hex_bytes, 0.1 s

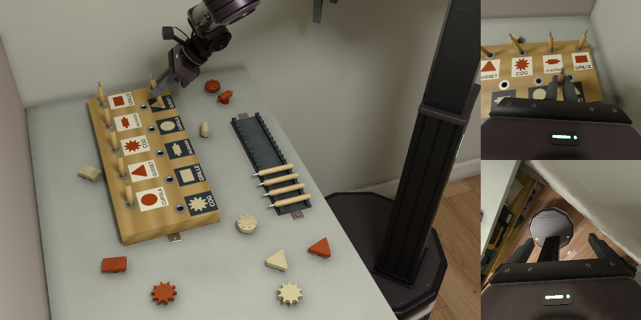R 235 799 1444, 0 100 0, 48 0 88, 110. L -206 876 1176, -70 71 -9, -13 0 99, 12. Base. Camera 1788, 0 69 72, 100 0 0

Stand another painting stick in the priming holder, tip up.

80080080080080080000084E86E8687E78B7817FEF800800800
